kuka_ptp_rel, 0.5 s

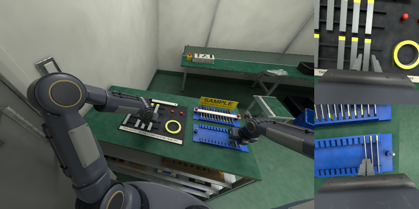R joints 32 22 24 109 -42 38 16, 473 -317 35, 26 0 -96, 1 -100 0, 2. L joints -4 25 8 115 -51 33 47, 477 166 45, 35 -1 -94, -3 -100 0, 27. Torso joints 498. Base. Camera 52 19 635, 69 17 -70, 24 -97 0

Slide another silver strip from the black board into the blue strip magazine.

R: PTP_REL {A1 0.41, A2 -1.12, A3 -1.35, A4 3.36, A5 -2.70, A6 -6.22, A7 2.13}
R: GRIP(16.8)
L: PTP_REL {A1 -0.65, A2 1.79, A3 -1.62, A4 0.58, A5 -2.49, A6 -2.13, A7 2.42}
L: GRIP(0.0)
